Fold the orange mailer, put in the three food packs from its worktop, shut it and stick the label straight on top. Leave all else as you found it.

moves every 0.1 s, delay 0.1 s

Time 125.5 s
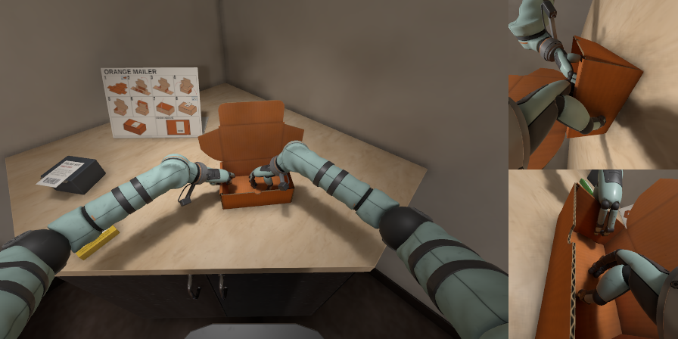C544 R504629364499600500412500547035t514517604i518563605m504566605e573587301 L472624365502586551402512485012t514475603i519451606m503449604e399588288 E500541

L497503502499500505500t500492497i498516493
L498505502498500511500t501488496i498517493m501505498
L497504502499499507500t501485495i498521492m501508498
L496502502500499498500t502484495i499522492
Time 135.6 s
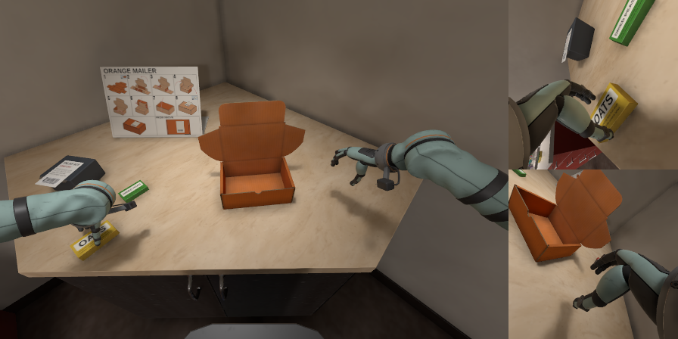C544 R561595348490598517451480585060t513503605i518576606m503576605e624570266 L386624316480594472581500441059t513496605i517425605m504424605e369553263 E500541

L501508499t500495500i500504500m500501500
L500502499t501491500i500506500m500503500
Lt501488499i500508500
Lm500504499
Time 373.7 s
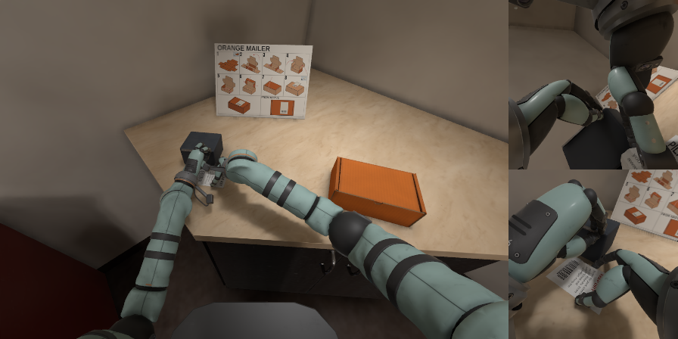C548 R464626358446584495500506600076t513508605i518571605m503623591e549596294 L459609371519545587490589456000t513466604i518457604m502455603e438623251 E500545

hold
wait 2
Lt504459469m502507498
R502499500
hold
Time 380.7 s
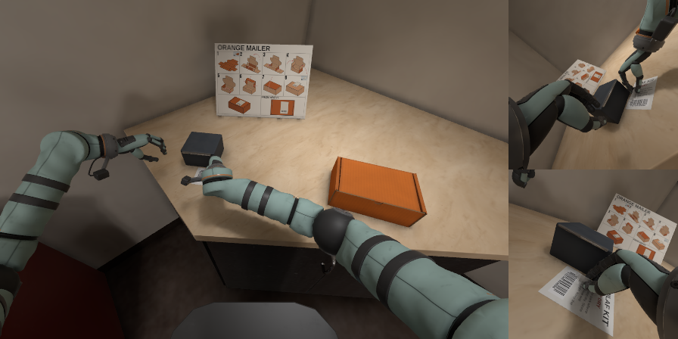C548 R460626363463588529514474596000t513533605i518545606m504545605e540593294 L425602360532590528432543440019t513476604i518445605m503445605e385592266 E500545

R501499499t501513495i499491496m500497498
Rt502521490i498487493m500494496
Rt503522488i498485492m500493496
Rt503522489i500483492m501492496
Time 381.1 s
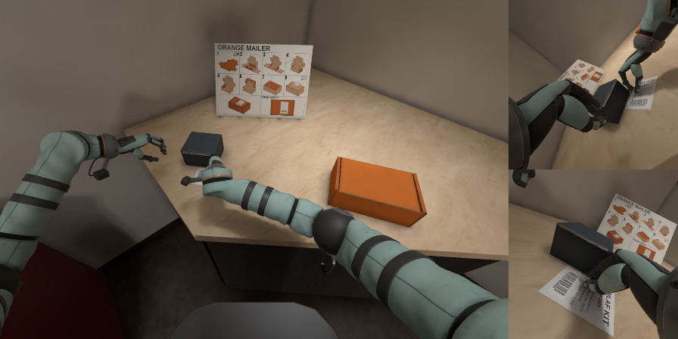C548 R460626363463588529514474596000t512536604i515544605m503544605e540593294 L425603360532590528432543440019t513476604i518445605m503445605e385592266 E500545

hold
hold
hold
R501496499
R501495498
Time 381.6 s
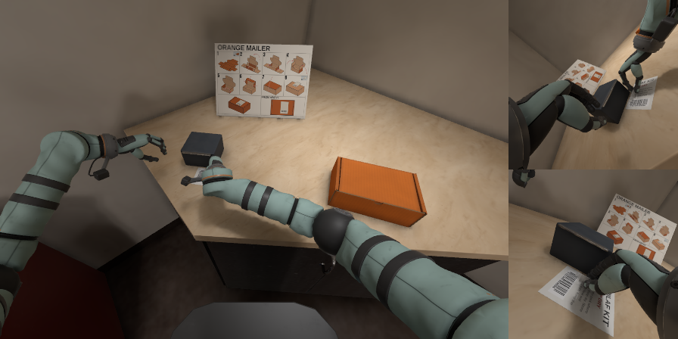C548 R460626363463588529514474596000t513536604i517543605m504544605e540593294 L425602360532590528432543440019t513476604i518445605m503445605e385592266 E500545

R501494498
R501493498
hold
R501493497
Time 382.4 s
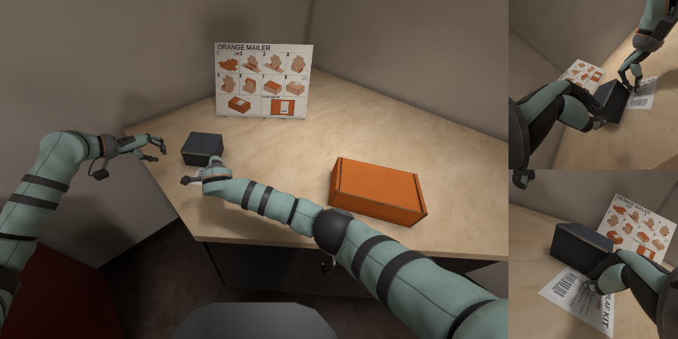C548 R460625363464588529514474596000t512535604i517543605m504543605e540593294 L425603359532590528432543440019t513476604i518445605m503445605e385591265 E500545

R502490496
R502490496
hold
hold
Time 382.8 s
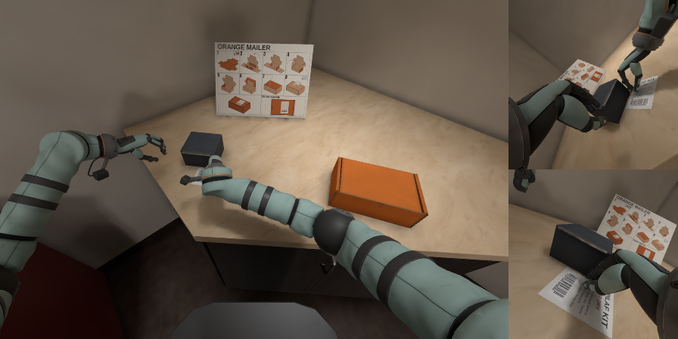C548 R460625362464588529514474596000t512535604i517543605m505543605e541593293 L425603359532590528432543440019t513476604i518445605m503445605e385591264 E500545

hold
hold
R502495498t503518492i500488494m500495497
R502498499t501506498i500496498m500498499
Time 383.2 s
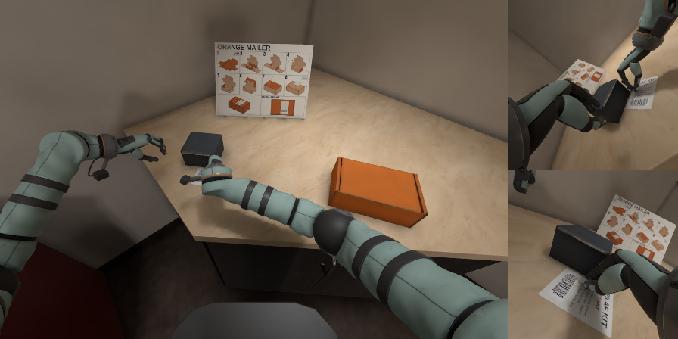C548 R460624362463588529514474596000t512535604i517543605m505543605e541593293 L425603359532590528432543440019t513476604i518445605m503445605e385591265 E500545

R502500498499500499500t500499500i500501500m500501500
R501500498498500498500t500499500i499502500m500501500
R502502500496501498500t500498500i499502500m500502500e496493504
R502503501495501498500t500498500i499503500m500502500
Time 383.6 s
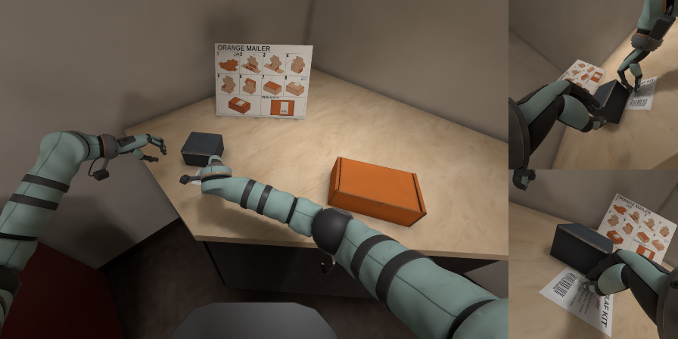C548 R460625363465589528514476596000t512534604i517544605m505545605e540593295 L425602360532590528432543440019t513476604i518445605m503445605e385592266 E500545

R502503502495501497500t500495500i500507501m500505500e494490505
R502503502495500497500t500495500i501509501
Ri501509501m499505500
Rt501499500i501505500m499506501e499495503
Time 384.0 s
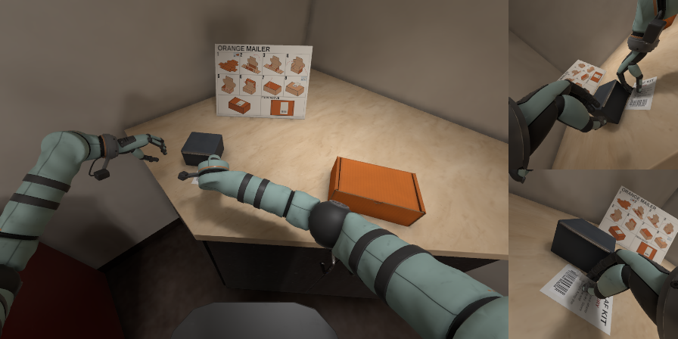C548 R460626364468592522514482597007t512529604i517550605m505547605e538589298 L425602361532590528432543440019t513476604i518445605m503445605e385592267 E500545

R503502503t501500500i501500500m499506501
Rm499507501
Rt500503500i500498500m499504501
Rt500505500i500495500m499503501
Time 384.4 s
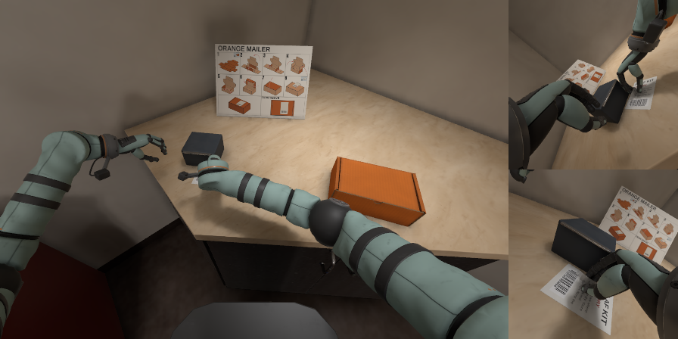C548 R460626364468592522514481597009t513528604i518552605m504548604e538588298 L425603361532590528432543440019t513476604i518445605m503445605e385592267 E500545

hold
Rt500505500i500495500m500502501
Rt500504500i500499500
Rt500501499i500499499m500501500
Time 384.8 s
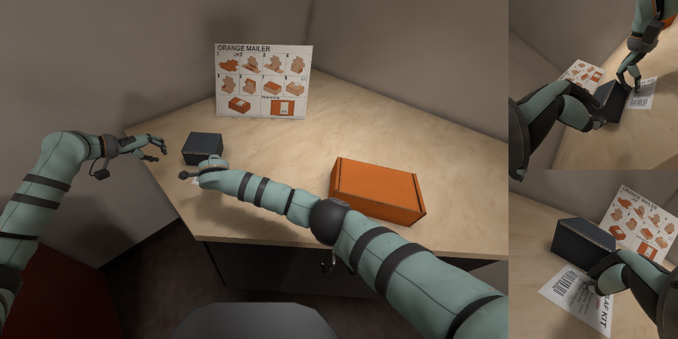C548 R460626364468592522514482597001t513534605i518547605m503549605e538588297 L425603360532590528432543440019t513476604i518445605m503445605e385592266 E500545

Rt501508496i499495497m500498499
Rt502516492i499489495m500494498
Rt502520490i499486494m500493497
Ri499486494
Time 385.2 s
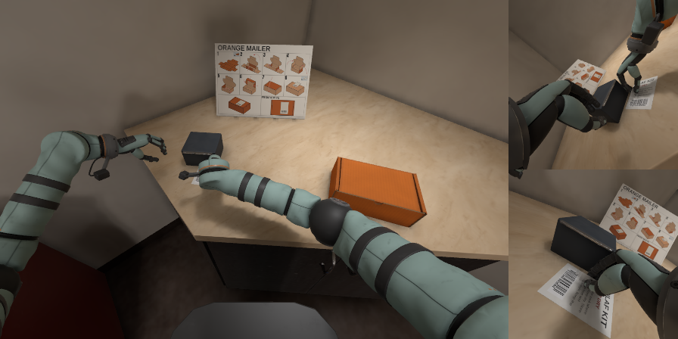C548 R460626364468593521514482597000t513537603i518546604m504546604e538588297 L425603360532590528432543440019t513476604i518445605m503445605e385592266 E500545

Rt501515493i499488495m500498499
Rt501512495i498490496
Rt501514493i498489495
Rt500511495i498491496m500499499
Rt501513494i499489495m500498499
Rt502518491i500485493m501495498
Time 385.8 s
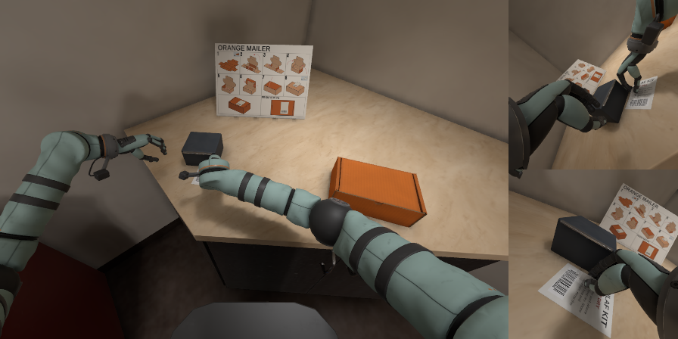C548 R460626364468593521514483598000t513538603i517546604m503546603e538588297 L425603360532590528432543440019t513476604i518445605m503445605e385592266 E500545

Rt503525486i500481490m501493497
Rt504526485i500480489m501493496
R502497498500501500500m500493496
R501496498t502523487i499481491e499495503
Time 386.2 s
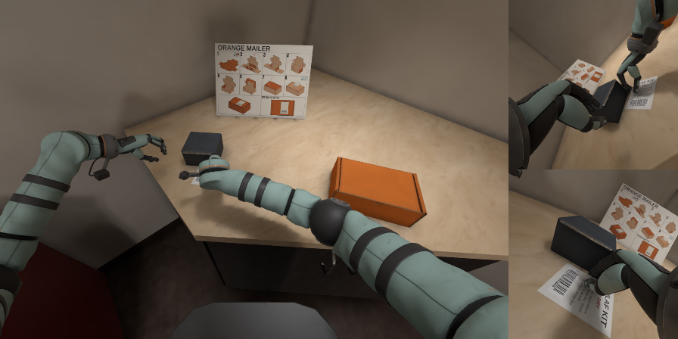C548 R460627364468593521514483597000t514538603i517545604m504545603e538588297 L425603360532590528432543440019t513476604i518445605m503445605e385592266 E500545

R501494498t502524486i498481490e501492506
R501493498t503526485i498480489m500492496e501493505
hold
hold
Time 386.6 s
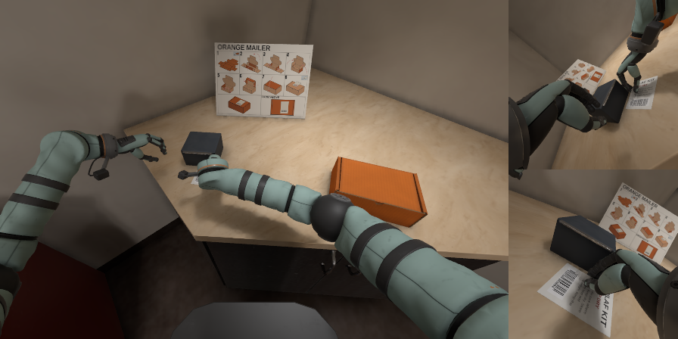C548 R460626363469593521515483597000t513538603i518545605m503545604e539586298 L425603360532590528432543440019t513476604i518445605m503445605e385591265 E500545

hold
Rt504531479i498476486m501490494
Rt505532478i498476485
R502493497t505533477i498474484m501489493
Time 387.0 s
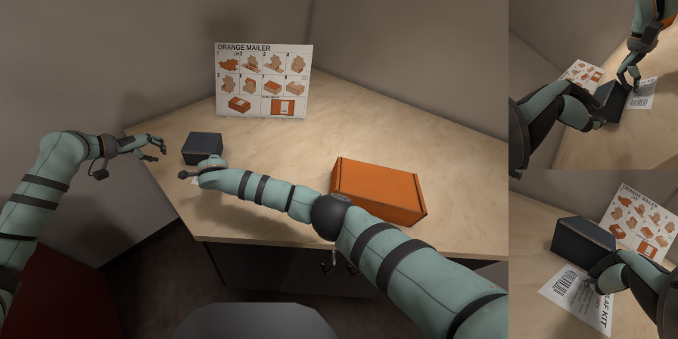C548 R460626363469593521515483597000t513538603i518545605m504545604e539586298 L425602360532590528432543440019t513476604i518445605m503445605e385591265 E500545

R502492497
R502491496
R502490496
R502489496t506534475m500489494
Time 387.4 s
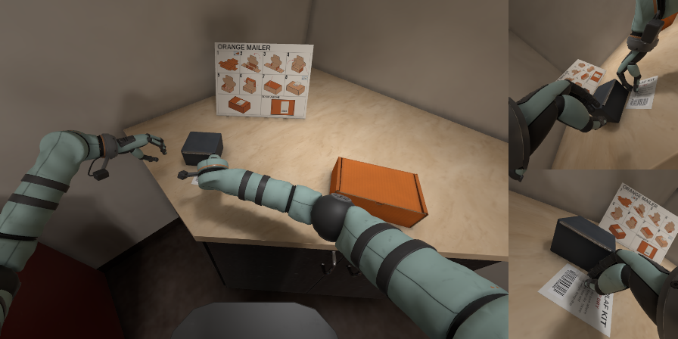C548 R460626362469593521515483597000t513538603i517544605m504545604e539586297 L425603359532590528432543440019t513476604i518445605m503445605e385591265 E500545

R502488495
R502488495
hold
hold
R503487495
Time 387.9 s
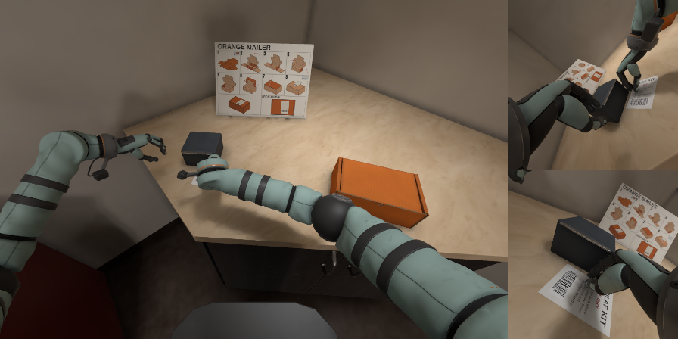C548 R460625362469593521515483597000t512538603i517545605m501545604e540586297 L425603359532590528432543440019t513476604i518445605m503445605e385591264 E500545

R503485494
hold
hold
hold
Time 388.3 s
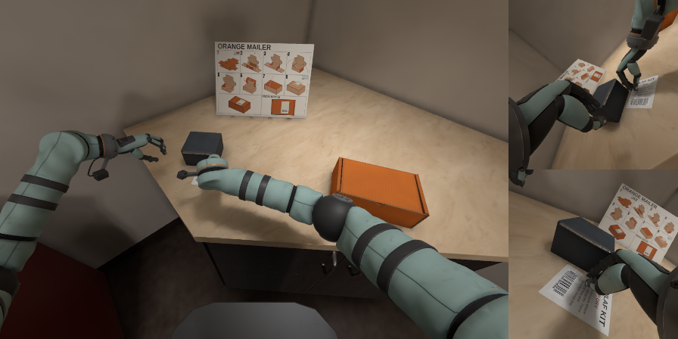C548 R461625361469593521515483598000t512539602i517545605m501546605e540586297 L425603359532591528432543440019t513476604i518445605m503445605e385591264 E500545

hold
R502493497
R502498499
R502499499
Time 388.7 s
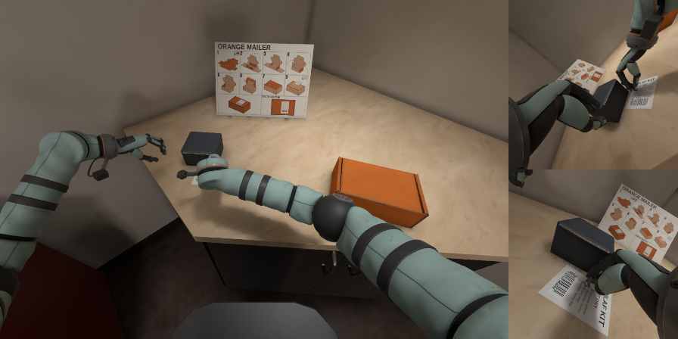C548 R460625362469593521515483597000t512539602i517545605m501546604e539586297 L425603359532590528432543440019t513476604i518445605m503445605e385591264 E500545

hold
hold
R503500499502499503500t504526484i499479489m503491495 L506501500496496496500
R505501499504498506500t501510496i500493497m501497499 L510503500492492491500
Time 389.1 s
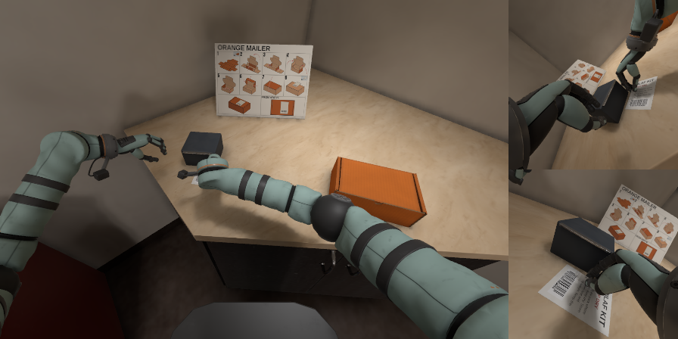C548 R460625363469593521514482597000t513539602i517545605m501546604e539586298 L425603360532590528432543440019t513476604i518445605m503445605e385592266 E500545

R507502498506498509500t500499500i500501500m500501500 L512503500490491488500
R509502497507498511500t500498500i500501500m499501500 L512503500490492488500
R510503497508497511500t499498500i499501500m499502500 L513504500491492489500
R511503497507497510500t499497500i499501499m499502499e520509497 L513504501491491489500
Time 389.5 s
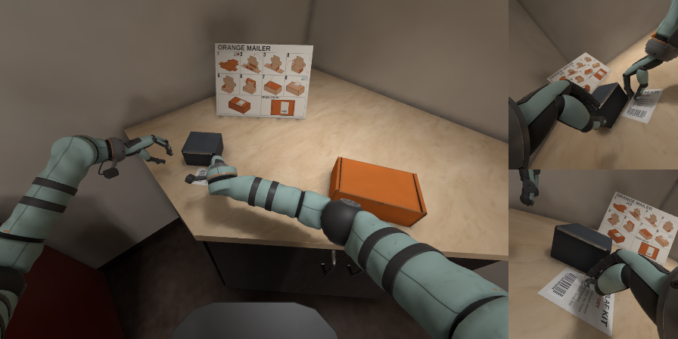C548 R461625363456585528514476596000t513538603i518548606m501547605e546590298 L430605360544588520448543426019t513476604i518445605m503445605e387593266 E500545

R510502498504498506500t499496500i499502499m499504500 L513504500491491488500
R508501499501500502500 L513504500491491489500
Rt500498500i499498498m500502500 L513504500491491489500
Rm500499500 L512504499491491489500
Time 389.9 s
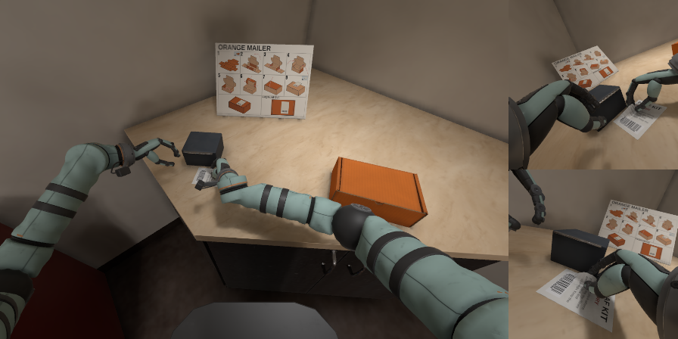C548 R462626363447578532513471595006t512534603i518554606m499551605e552593297 L435608361556581515466539414019t513476604i518445605m503445605e389596265 E500545

Ri499497498 L512505499491492489500
Ri499497499 L513506500491492489500
Ri499497499 L517511501494495493500
Ri499497499 L522517502
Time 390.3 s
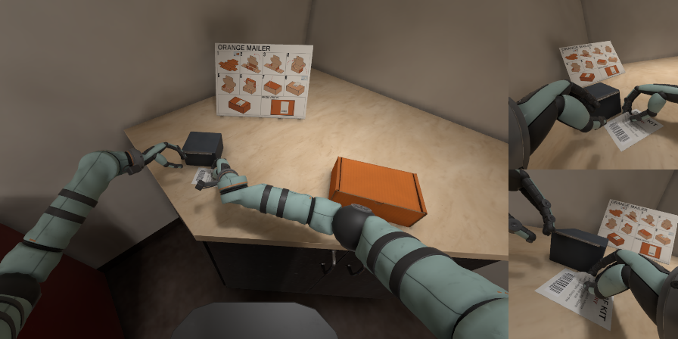C548 R463626363447578532513471595005t513534602i517553605m499550605e552593297 L440611361568572512484530406019t513476604i518445605m503445605e391599264 E500545

Ri499497499 L525520503
R503499499 L523519502e520513504
L515513501
Ri500498500 L507504502
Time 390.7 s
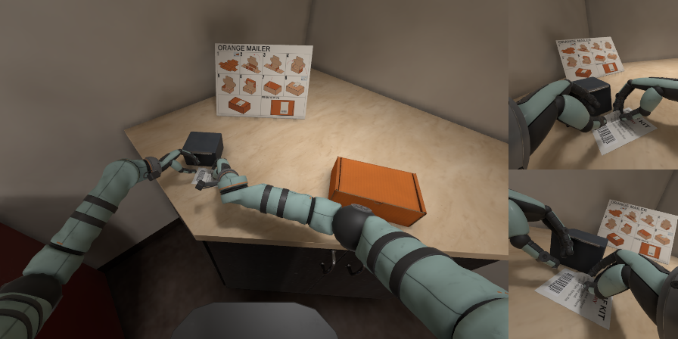C548 R463626363447578532514471595004t513534602i516551604m499550605e552593297 L449619363569571512486530406018t513476604i518445605m503447605e398604266 E500545

hold
hold
Rt500497502i501499501m503499501
Rt500499502i501497501m504495501
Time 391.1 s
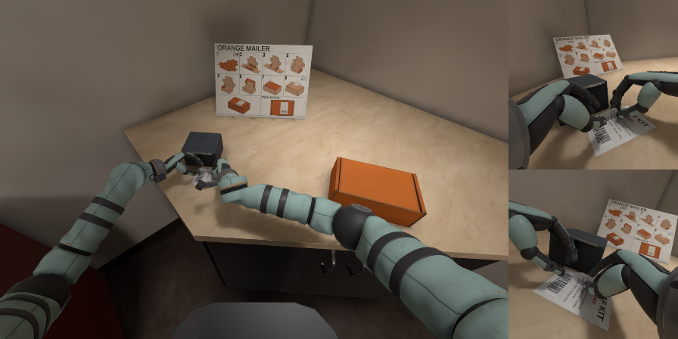C548 R463626363447579532514471595004t513533603i517549605m500550605e551593297 L451621363569571511486529405018t513476604i518445605m503446605e399605266 E500545

Ri501496500
Rt500503501i500494500m501494500
Rt500504500i500495500m500495499
Rt500503499i500498499m500498499
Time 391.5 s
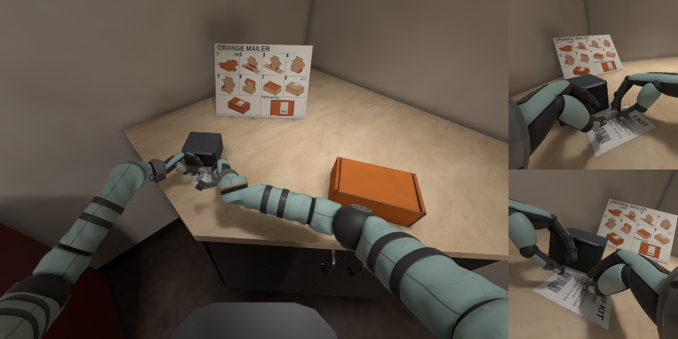C548 R463626363447579532514471595000t512533605i518545606m503545606e551593297 L451621363569571511486529405018t513476604i518445605m503446605e399605266 E500545

Rt501511496i500494497m501496498 Lm501499500
Rt503519491i499488494m501493496
Rt503523489i499486493m501491496
Rm501492495
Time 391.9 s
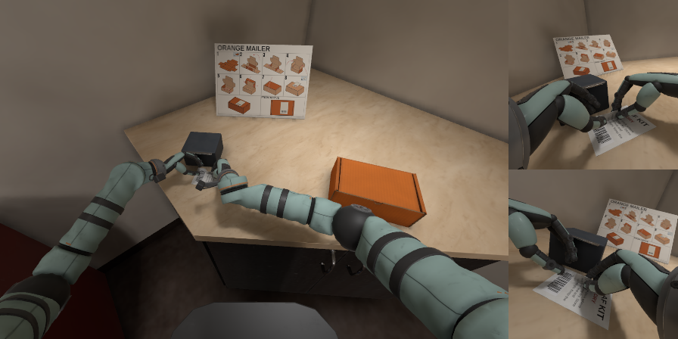C548 R463627363447579532514471595000t513535604i518543605m503544605e551593297 L451621363569571511486529405018t513476604i518445605m504446605e399605266 E500545

Ri499485493
Rm500491495 Lm499499501
Ri501486493
hold
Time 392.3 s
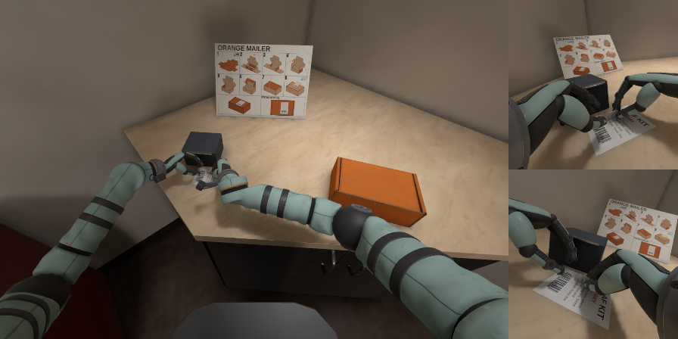C548 R463627363447579532514471595000t513535604i519543605m504543605e551593296 L451621363569571511486529405018t513476604i518445605m504445605e398605266 E500545

L504502499m500499500
L508505500
L510506500
L510507500m500501500
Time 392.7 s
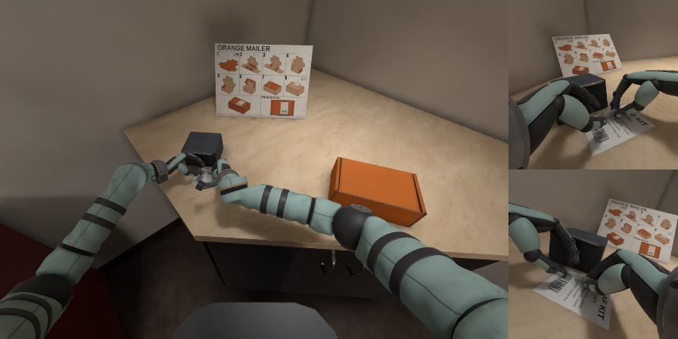C548 R463627363447579532514471595000t512535604i517543605m504543605e551593296 L452622363569571511486529405019t513476604i518445605m503445606e400606266 E500545

L510507500
L509507500
L506503500m500499500
hold
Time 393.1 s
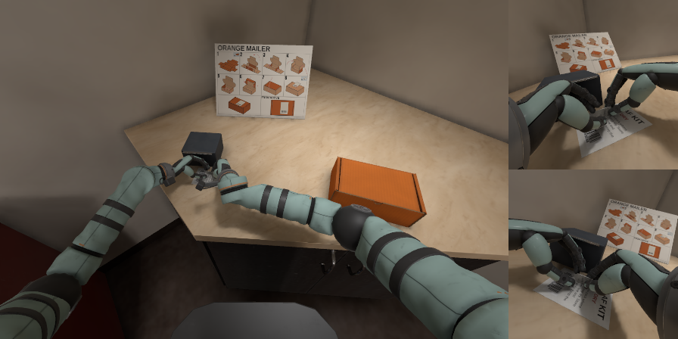C548 R463627363447579532514471595000t512536604i517543605m504543605e551593297 L456626364569571512486530405018t513476604i518445605m503447605e403607267 E500545

hold
Lt500495500i500506500m500505500
hold
L502499500t500495500i500506500m500505500
Lt500495500i500506500m500505500
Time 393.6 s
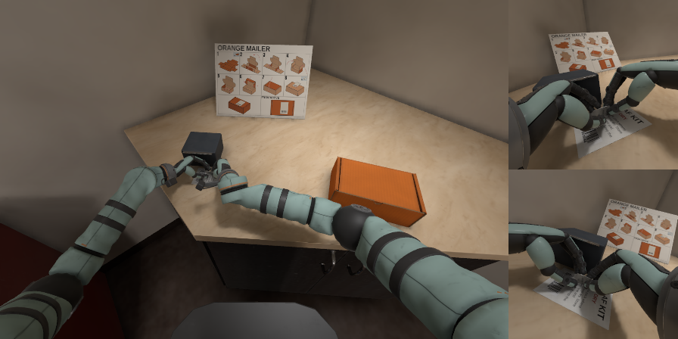C548 R463627363447579532514471595000t512535604i517543605m504543605e551593297 L456626364569571512486529405011t513473605i518449606m503450605e403608267 E500545

L501498498t500495500i500506500m500505500
Lt500495500i500506500m500506500
Lt500495500
Lt500498500m500501499
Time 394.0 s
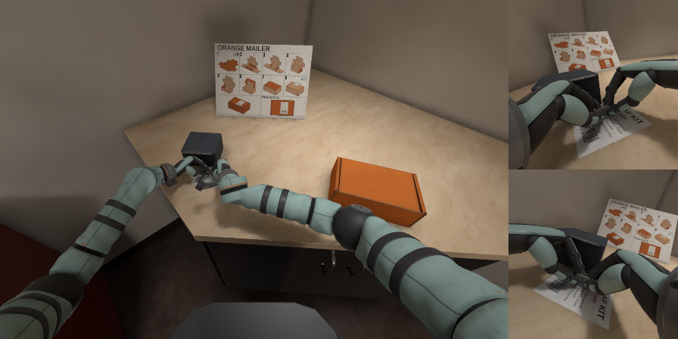C548 R463627363447579532514471595000t512535604i517543605m504543605e551593296 L456626364569571512486529405000t513468605i518455606m503455606e403607267 E500545

Lt501491496i499508496m500504497
Lt502482492i498513494m501507496
Lt501484492
Lt502483492i500513494
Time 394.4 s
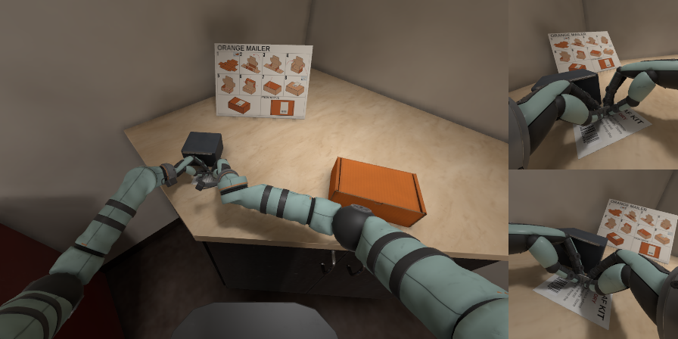C548 R463627363447579532514471595000t512535604i517543605m504543605e551593296 L456626364569571511486529405000t513465604i515457605m504457605e403607267 E500545

Lt503481491i502515493m500507496
Rt504522489i499487494 Lt503479490i502516493m500508496
hold
hold
Rt506531481i498480489m500488493 Lt504470482i499522487m500512493
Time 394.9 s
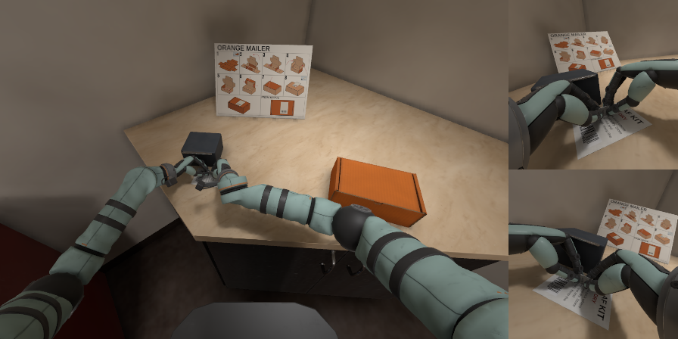C548 R463627363447579532514471595000t513536604i517543605m504543605e551593296 L456626364569571511486529405000t513465604i516457605m505457605e403607267 E500545

Rt507536475i498476485m501486491 Lt506465476i499526483m500514491
R501496498t507537474m500485491 L500497498t506464475i498527483
R501495497 L500495497
R501494496 L499494496
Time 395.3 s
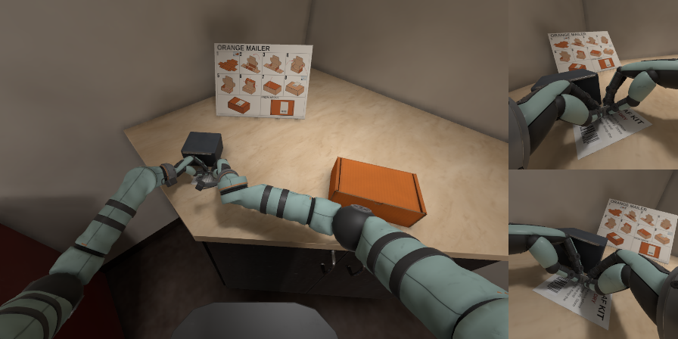C548 R463626362447579532514471595000t513536604i518543605m504543605e551593296 L456626363569571511486529405000t513464603i517458605m503458605e403607266 E500545

R501492496 L499493496
R501491495 L499491495
R502490494 L499490495
R502489494 L499489494
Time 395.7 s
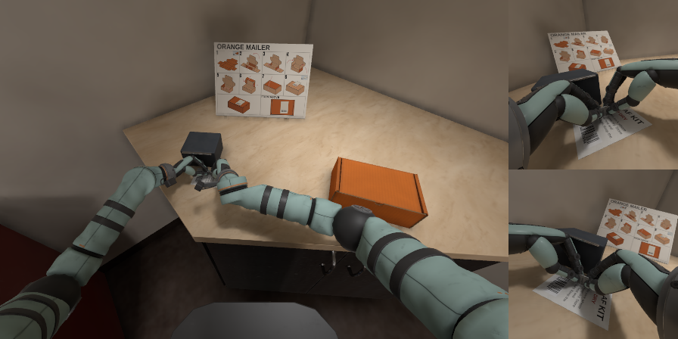C548 R463626361447579531514471595000t513536604i518543605m504543605e551593294 L456626362569571511486529405000t513464603i518457605m503457605e402607264 E500545

R502488494i498475484m501486491 L498488494
hold
hold
hold
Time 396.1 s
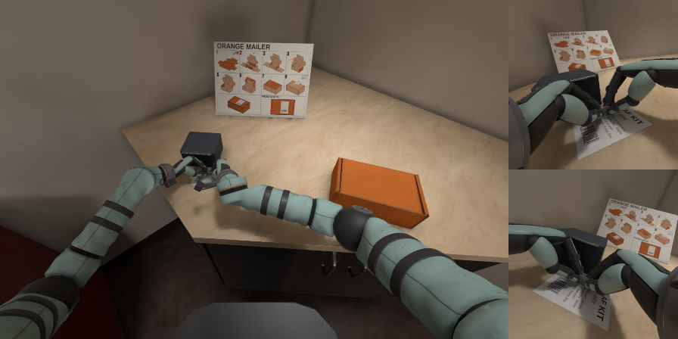C548 R463626360447579531514472595000t512536604i517542605m503543605e552594293 L456626361569571511486528405000t513464603i518457605m503457605e402607263 E500545

hold
hold
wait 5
L498488494
hold
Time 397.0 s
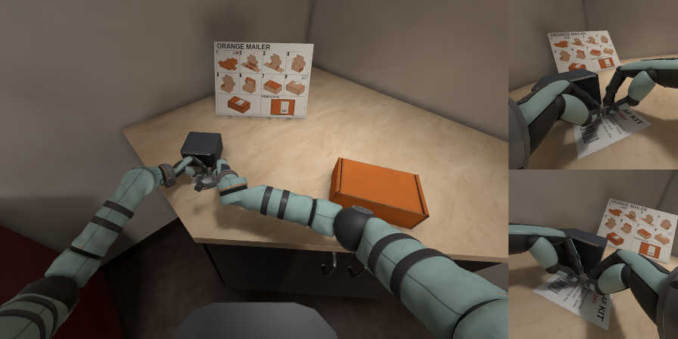C548 R463626360447579531514472595000t512536604i517542605m503543605e552594293 L456626361569571511486528405000t513464603i518457605m503457605e402607262 E500545

hold
hold
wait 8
R502491495 L499491496
R502493496 L499493497
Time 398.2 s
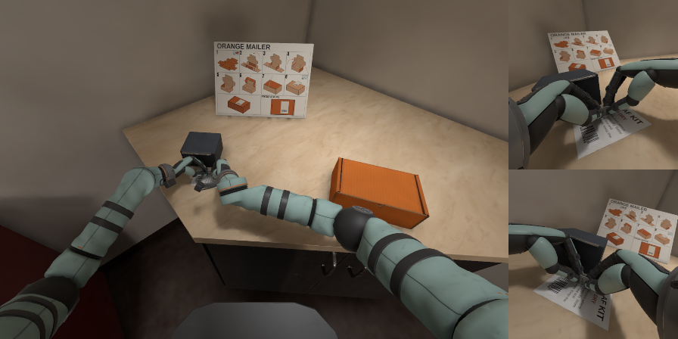C548 R463626360447579531514471595000t512536604i517542605m503543605e552594293 L456626361569571511486529405000t513464603i518457605m503457605e402607262 E500545

R502496497 L500495497
R501498498 L500497498
L500497499
hold
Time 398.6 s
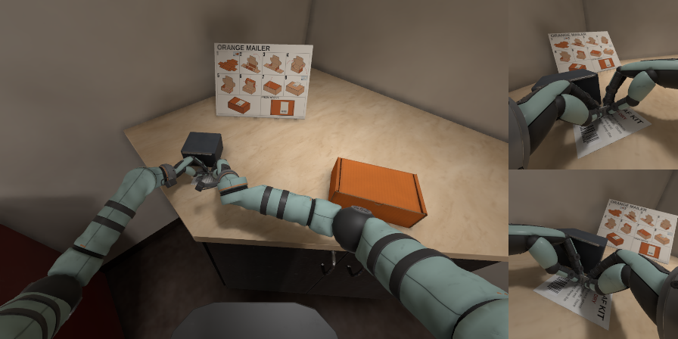C548 R463626362447579532514471595000t512536604i517542605m503543605e551594295 L456626363569571512486529405000t513464603i518457605m503457605e402607265 E500545

L500497498
R501497498
Rt504529483i499481489m501489494 Lt504471483i498522488m501511494
Rt501511496i500493497m501496498 Lt501489496i499508497m501504498
R501496498t500499500i500501500m499500500 L500496498t500501500i500499500m499500500
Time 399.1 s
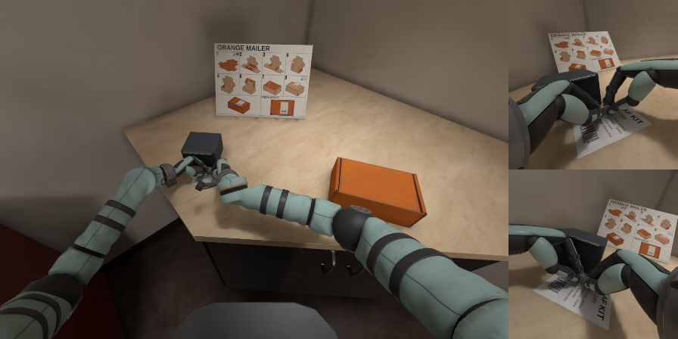C548 R463626362447579532514471595000t512536604i517543605m504543605e551594296 L456626363569571512486529405000t513464603i518457605m504457605e403607266 E500545

Rt500499500i500501500m498501500 L500495498t500501500i500499500m498499500
R502494497t500499500i500502500m499502500 L499494498t500502499i500498499m499499499
R507487493t500498500i500502500 L494487495i500498499m500498499
R512478489t500495500i500505499m499506499 L487480492t500506500i500494499m500494499
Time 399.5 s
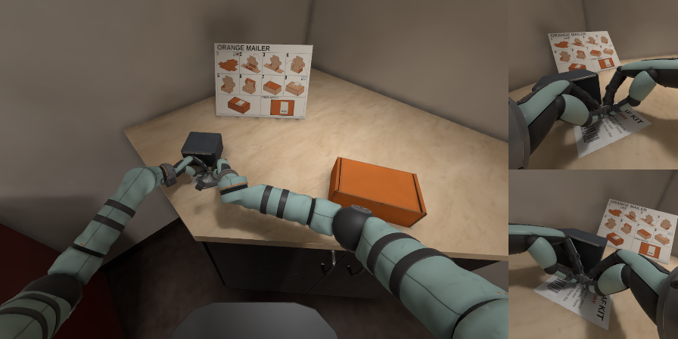C548 R463626362447579532514471595000t512534604i517545605m503545606e551594296 L456626363569571511486529405000t513466604i517454606m503454606e402607266 E500545

R517470486t500489500i500510499m500513499e522498503 L482473491t500512501i500490498m500489498
R523463482t500485500i499514497m500515498e526496503 L477465490t499516502i500487497m500485498
R532462477t500482501i499517496m501517499e532498499 L467462487t499518501i499486496m500483500
R540468479t500487500i493506495m501510499e537502496 L459466490i494495495
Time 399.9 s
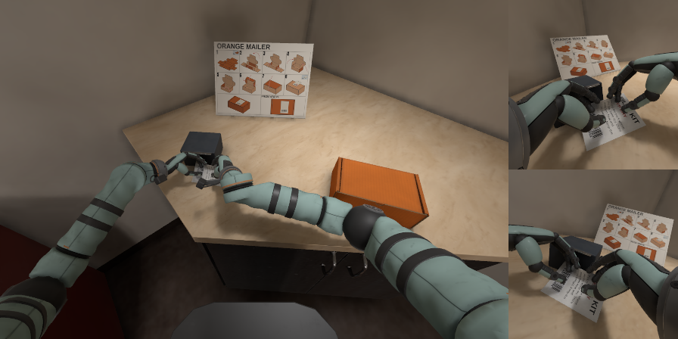C548 R467615355446578530512471595033t512522604i526574606m503561606e560593296 L451616359570571510483529406033t513479605i526428606m503440604e394603263 E500545

R546470483i486495497e540503494 L453468496i487505497m500495501
R500501504499500500500t500500499i479483499m500497500 L501502504500500500500i483512499
Rt500502500i489483499 Li494508502
Ri496487500 Li499505503
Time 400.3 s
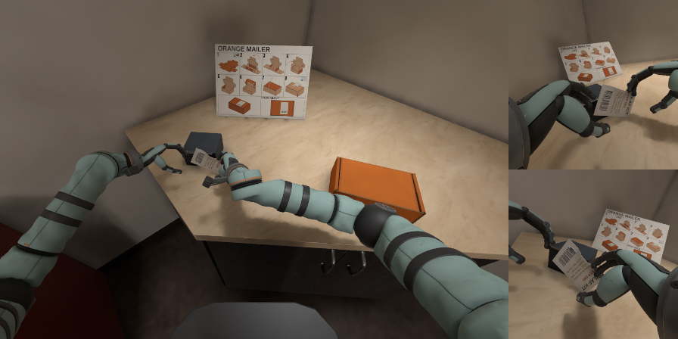C548 R469613355446579528508472596045t512513604i517573602m504567605e562592298 L445611358568573509481529406046t512489605i518428602m503432605e391600264 E500545

R502497497501501501500i499491500
Ri500495501
Ri501498502
Ri501501502 Li501500500
